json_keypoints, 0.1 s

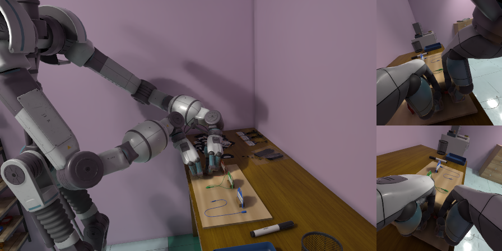R 569 70 8, 26 16 -95, 22 -97 -10, 0, tips 24 48 134, 27 67 135, 9 56 79. L 608 75 10, -25 -24 -94, -28 95 -16, 0, tips 23 -50 133, 28 -65 137, 9 -55 79. Base. Camera 622 -949 535, -8 96 -28, 99 6 -8
{"right": {"points": [538.3, 50.8, 122.5, 566.9, 79.9, 9.3, 571.4, 60.5, 7.2], "thumb": [23.8, 47.8, 133.7], "index": [27.5, 67.3, 135.0], "middle": [8.6, 56.2, 79.2]}, "left": {"points": [637.8, 103.7, 122.5, 604.7, 84.7, 8.3, 610.4, 65.8, 11.5], "thumb": [23.1, -49.6, 132.9], "index": [27.5, -65.5, 136.7], "middle": [8.6, -55.5, 78.6]}, "base": [0.0, 0.0, 0.000]}

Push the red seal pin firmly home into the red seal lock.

{"right": {"points": [542.8, 51.9, 121.5, 571.4, 81.2, 8.3, 576.0, 61.4, 6.1], "thumb": [27.1, 60.3, 127.2], "index": [29.5, 55.9, 128.5], "middle": [8.6, 55.8, 78.7]}, "left": {"points": [635.6, 102.7, 121.4, 602.2, 83.7, 7.2, 607.9, 64.8, 10.5], "thumb": [27.7, -70.1, 120.8], "index": [33.0, -43.3, 120.4], "middle": [8.7, -55.1, 78.9]}, "base": [0.0, -0.2, 0.000]}
